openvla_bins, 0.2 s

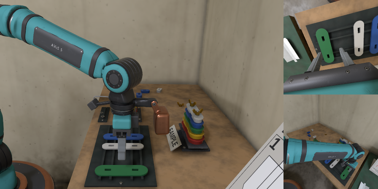R -57 160 718, -3 94 34, -4 -34 94, 57. Camera 465, 3 -94 -33

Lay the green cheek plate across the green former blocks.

128 138 126 128 128 128 131
